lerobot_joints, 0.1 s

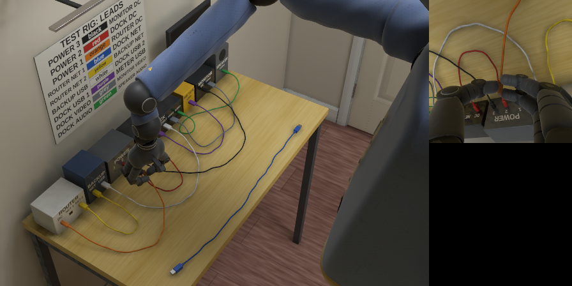R joints 84 18 -119 86 -61 -18 91, 816 -91 74, 20 -13 -97, 38 92 -4, 2, tips 0 -14 159, 15 9 160, -15 12 161. Torso joints 921. Base. Camera -13 810 1370, 39 -61 -69, -84 -55 0
{"j1.pos": 83.9, "j2.pos": 18.5, "j3.pos": -119.1, "j4.pos": 86.2, "j5.pos": -61.4, "j6.pos": -17.8, "j7.pos": 91.0, "grip.pos": 1, "thumb_x.pos": 0.0, "thumb_y.pos": -13.9, "thumb_z.pos": 158.6, "index_x.pos": 15.2, "index_y.pos": 8.9, "index_z.pos": 159.7, "middle_x.pos": -15.2, "middle_y.pos": 12.1, "middle_z.pos": 161.1, "t1.pos": 921.2, "forward.pos": 0.0, "left.pos": 0.0, "turn_left.pos": 0.0}

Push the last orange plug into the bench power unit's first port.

{"j1.pos": 84.3, "j2.pos": 17.3, "j3.pos": -121.3, "j4.pos": 83.2, "j5.pos": -56.5, "j6.pos": -16.2, "j7.pos": 79.7, "grip.pos": 0, "thumb_x.pos": 0.0, "thumb_y.pos": -7.6, "thumb_z.pos": 155.1, "index_x.pos": 15.2, "index_y.pos": 5.2, "index_z.pos": 157.4, "middle_x.pos": -15.2, "middle_y.pos": 4.7, "middle_z.pos": 157.1, "t1.pos": 922.2, "forward.pos": 0.0, "left.pos": 0.0, "turn_left.pos": 0.0}
